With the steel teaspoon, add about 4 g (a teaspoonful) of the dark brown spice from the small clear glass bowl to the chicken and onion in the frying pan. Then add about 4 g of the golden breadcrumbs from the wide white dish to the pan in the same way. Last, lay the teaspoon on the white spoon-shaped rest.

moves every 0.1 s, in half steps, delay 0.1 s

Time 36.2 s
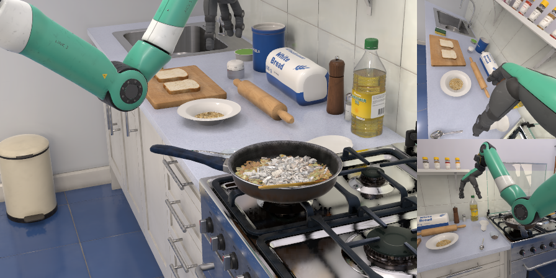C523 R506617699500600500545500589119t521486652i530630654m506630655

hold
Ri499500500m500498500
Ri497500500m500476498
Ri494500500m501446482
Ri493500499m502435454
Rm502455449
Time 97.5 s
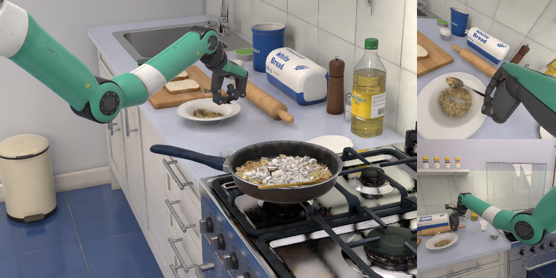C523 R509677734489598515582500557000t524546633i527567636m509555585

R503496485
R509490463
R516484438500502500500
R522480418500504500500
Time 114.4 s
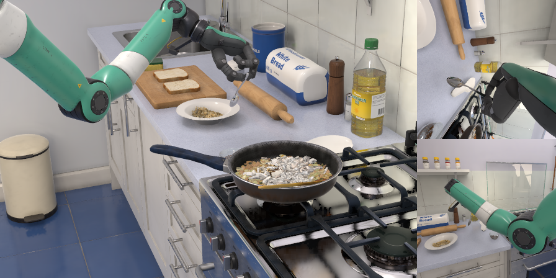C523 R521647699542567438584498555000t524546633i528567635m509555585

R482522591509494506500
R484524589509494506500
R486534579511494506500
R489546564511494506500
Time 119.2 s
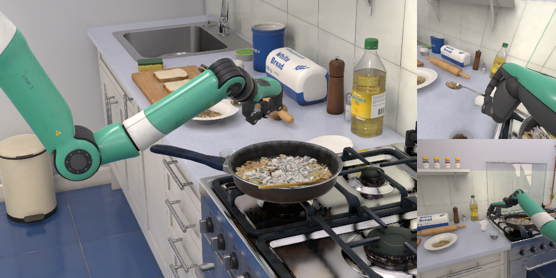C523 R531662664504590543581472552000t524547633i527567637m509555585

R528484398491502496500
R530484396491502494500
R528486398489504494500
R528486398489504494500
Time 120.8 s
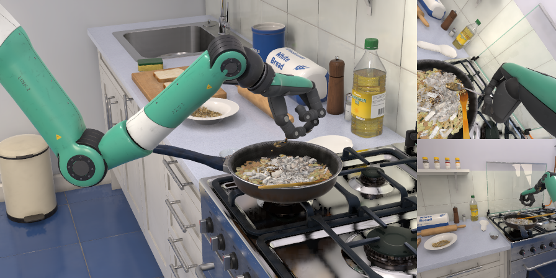C523 R549644594537592486578477559000t524546633i527567636m509555585

R493478504466502483500
R488480511467502480500
R485482517467500480500
R484484522467500480500
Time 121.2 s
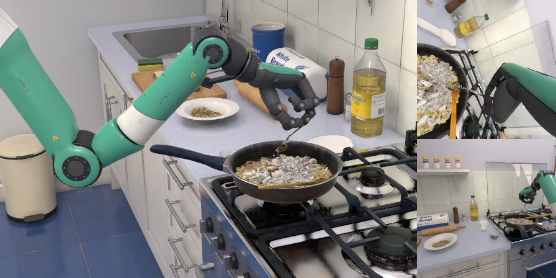C523 R548639594549579464576482563000t524546634i527567636m509555585

R482488524467500478500
R481492524469500478500
R481494526469500480500
R481494526469500480500
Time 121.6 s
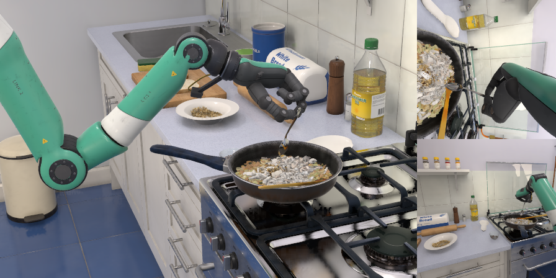C523 R544635598560559446573487567000t524546634i527567636m509555585

R484498522474500483500
R489500515481500488500
R496500509
R498500502498500498500
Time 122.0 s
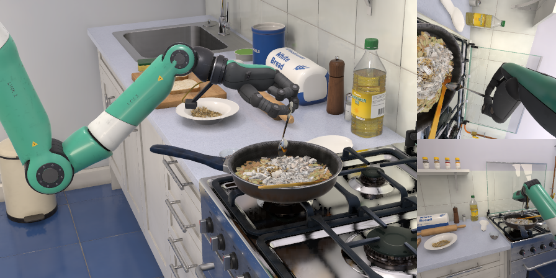C523 R541634602565542437572490569000t524546634i527567636m509555585

hold
hold
hold
hold
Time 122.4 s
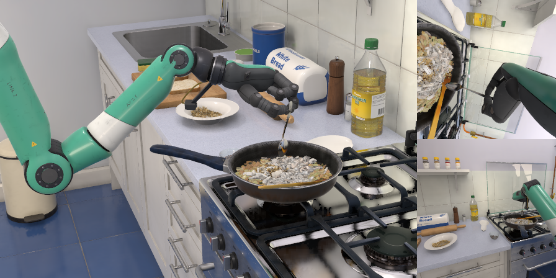C523 R541634602566542437572491569000t524546634i527567636m509555585

R497498513502502502500
R494494530505504503500
R489490553507506505500
R484488571511510506500
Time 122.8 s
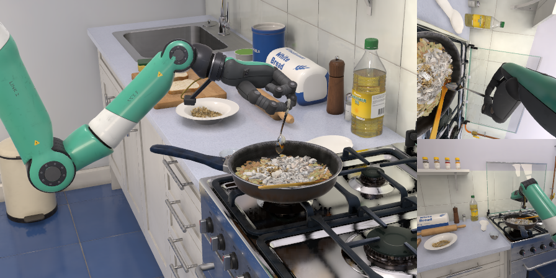C523 R540634607564544437574490567000t524546634i527567636m509555585

R482486579511512506500
R480486584512512508500
R478490584514510507500
R477496584513508505500
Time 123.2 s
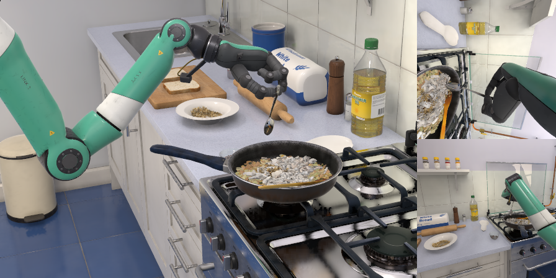C523 R535631627555554436580488559000t524546634i527567636m509555585

R475504585513504505500
R473512585511500504500
R470518584511498504500
R470520584511496504500
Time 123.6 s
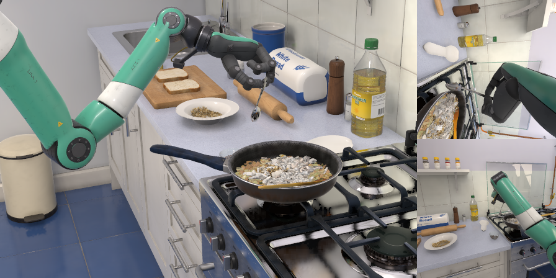C523 R529634647552561441581485556000t524546634i527567636m509555585

R470520584513496502500
R471522586513496502500
R471522586511496504500
R470522584511496504500
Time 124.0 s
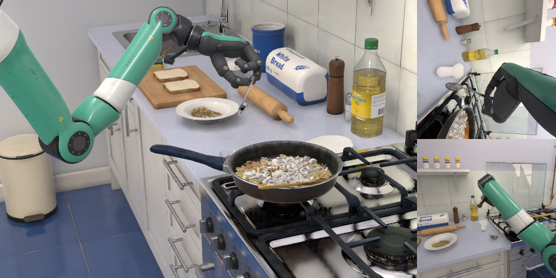C523 R523638664553566447580482557000t524546634i527567636m509555585

R470520584513496502500
R471522586513496502500
R471522586511494504500
R471522586511494504500
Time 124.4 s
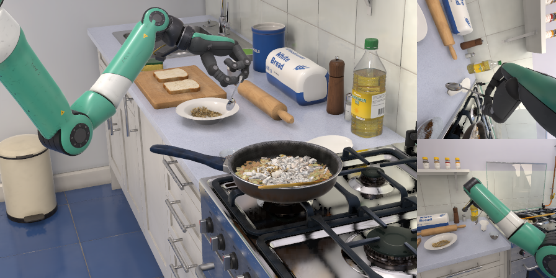C523 R516644686553572455579478557000t524546634i527567636m509555585

R471522586513496503500
R471524586513496502500
R473522585513496502500
R472526583513496503500
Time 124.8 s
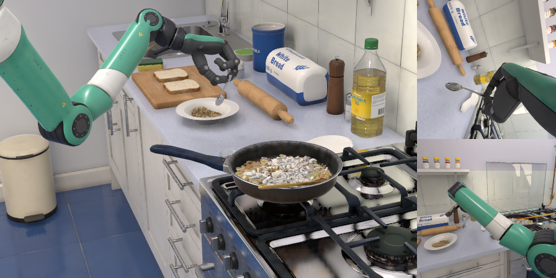C523 R510649703553576462578475557000t524546634i527567636m509555585

R475536575511496504500
R479550557511496502500
R487560537509498502500
R493564518507498503500
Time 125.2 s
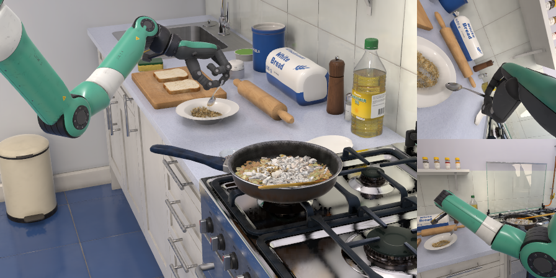C523 R505658718552580469578472557000t524546634i527567636m509555585

R497558507507498503500
R498550502507498503500
R494548509513500505500
R488544519520500510500
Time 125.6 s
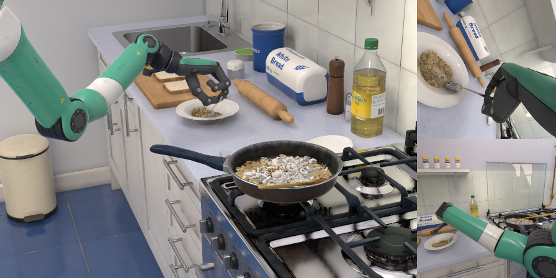C523 R504671721550582473578471556000t524546634i527567636m509555585

R485538528527500513500
R486530531529500514500
R485522538529498514500
R484516540531498514500
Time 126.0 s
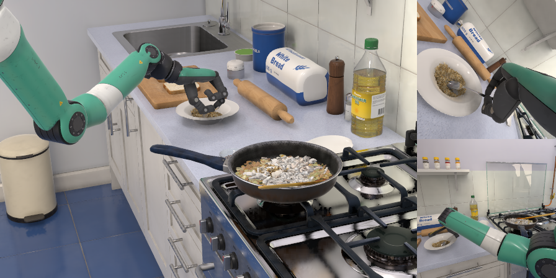C523 R501679728541591491581468549000t524546634i527567636m509555585

R488514529531500514500
R495512515532500516500t501503499
R501510504531502520500
R505508495528502525500
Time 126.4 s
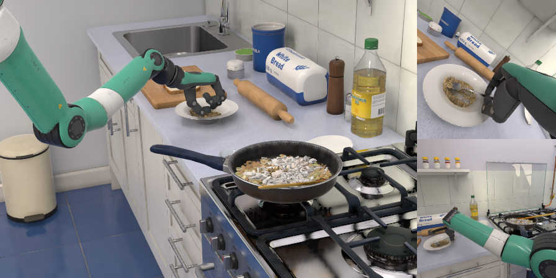C523 R498683734530594513585467541000t524546634i527567636m509555585

R506504491524502528500
R508500490522502528500
R512482489517502525500
R516468489513500522500
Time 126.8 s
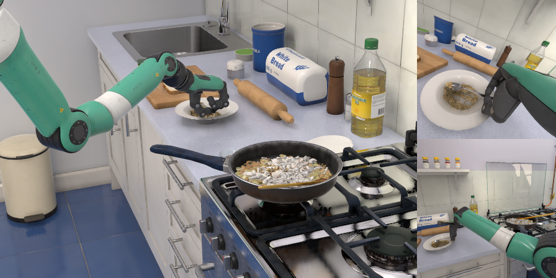C523 R499683733511595530592478534000t524546634i527567636m509555585

R514468491510500518500
R511476492507500515500
R505486495
R502494500500500502500
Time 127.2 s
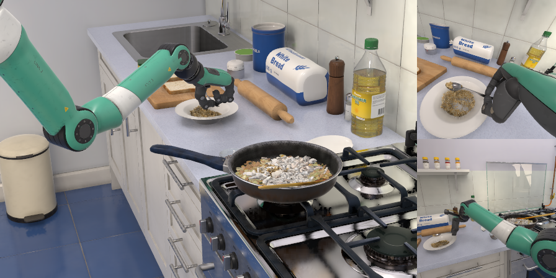C523 R501677732499593537594488533000t524546634i527567636m509555585

hold
hold
hold
hold
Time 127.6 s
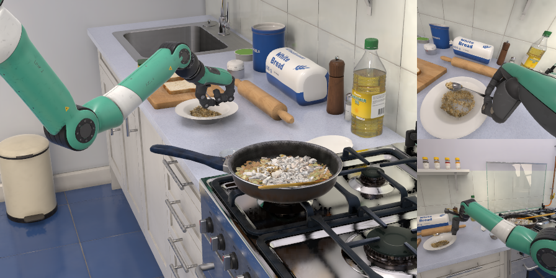C523 R501677732499593537594488533000t524546634i527567636m509555585

R505496485
R511492465
R520486439
R526484419
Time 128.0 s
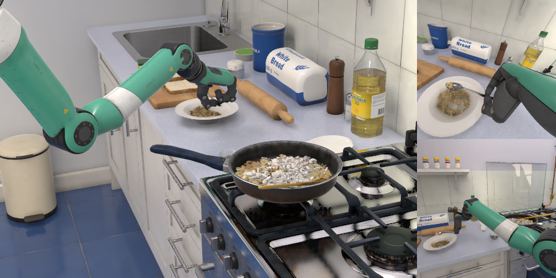C523 R503675724499593537594488533000t524546634i527567636m509555585

R532480408
R532480406502502500500
R532480406
R531480404
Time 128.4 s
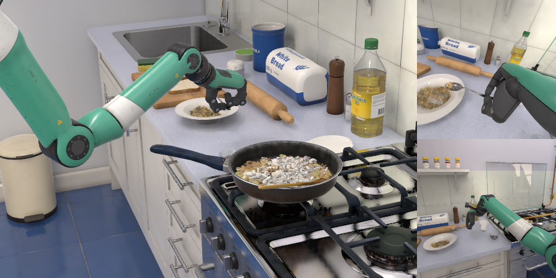C523 R509671706500593538594487532000t524546634i527567636m509555585

R531480404
R532480406
R532480406
R534480405
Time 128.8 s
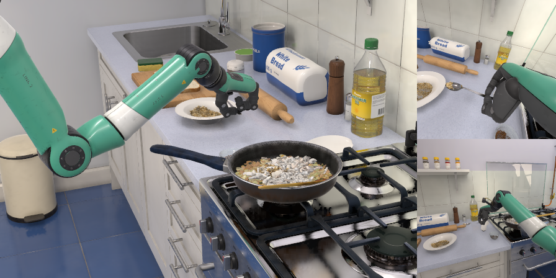C523 R516666684500593538594487532000t524546634i527567636m509555585

R533480403498500498500
R533482403496502499500
R533482403493502497500
R533482403491500496500
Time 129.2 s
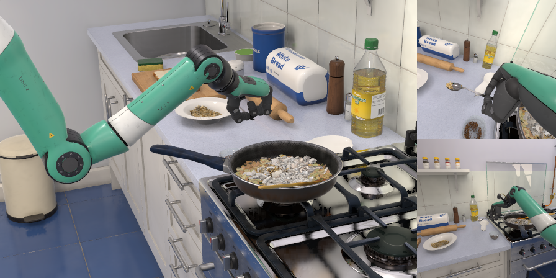C523 R523662662501593536594486531000t524546634i527567636m509555585

R531484402489500496500
R531486402489502496500
R531486404489502496500
R533486403487502497500
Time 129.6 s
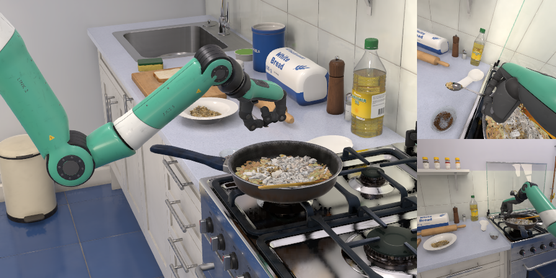C523 R530659640505595529594485532000t524546634i527567636m509555585

R533486403487502495500
R531486404487502495500
R531482404487500495500
R530480408482500493500
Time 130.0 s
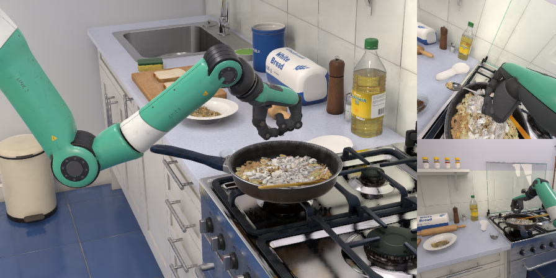C523 R539655615509598519593485533000t524546634i527567636m509555585

R522476426474502493500
R516470448467504490500
R511470463465504489500
R507470474463502489500
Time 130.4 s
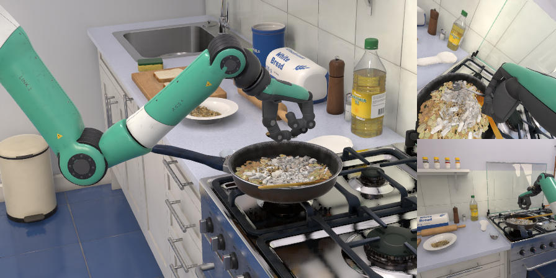C523 R543650601515599500593485534000t524546634i527567636m509555585

R505470485463502489500
R502472491463504489500
R501476496463504489500
R500478498463502489500
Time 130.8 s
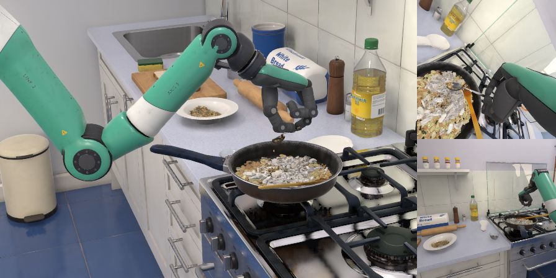C523 R544644596523593473593488536000t524546634i527567636m509555585

R495480507465502489500
R493480516465500487500
R490482520464500485500
R489486525466500484500
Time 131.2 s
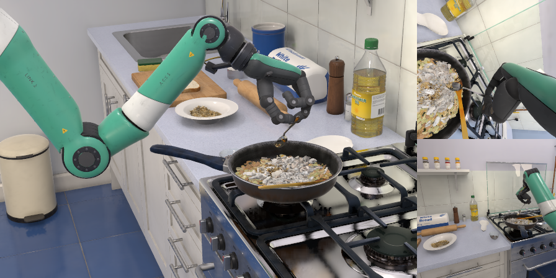C523 R543638597531580449592489538000t524546634i527567636m509555585

R487490527467500486500
R487490527467500486500
R488494529466500484500
R488496529466500484500
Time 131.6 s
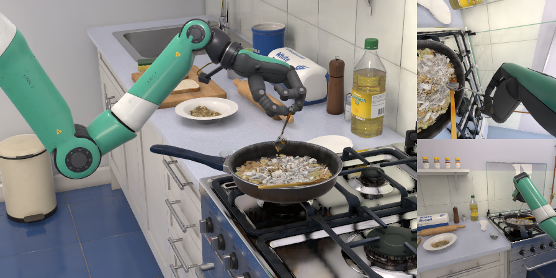C523 R541635602539560430591489541000t524546634i527567636m509555585

R489500525471500488500
R493500516480500492500
R496500509
R498500502498500498500
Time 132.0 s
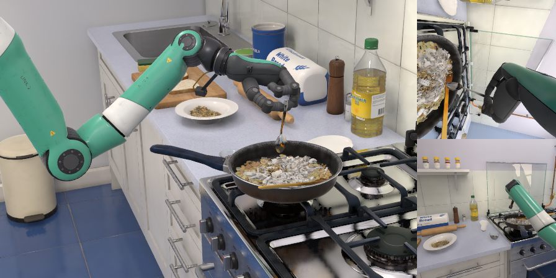C523 R539634606543543420590490543000t524546634i527567636m509555585

hold
hold
hold
R498496513502496502500
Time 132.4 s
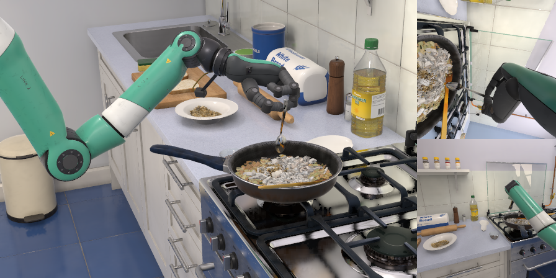C523 R539634606543542420590490543000t524546634i527567636m509555585

R494492530505492505500
R490488551507488507500
R488486570510484510500
R484486583513482512500
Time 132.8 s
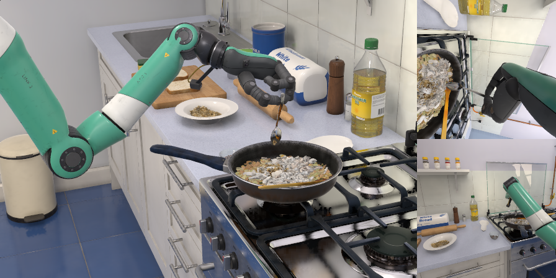C523 R538633615547548425587491549000t524546634i527567636m509555585

R485488587515482511500
R485494587512484510500
R486502589512486508500
R486512591512488508500
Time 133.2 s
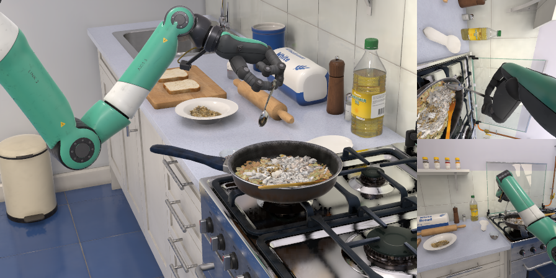C523 R534631635552558437580493559000t524546634i527567636m509555585

R486516591511488506500
R486518591511488504500
R486520591509488504500
R486520593509488506500
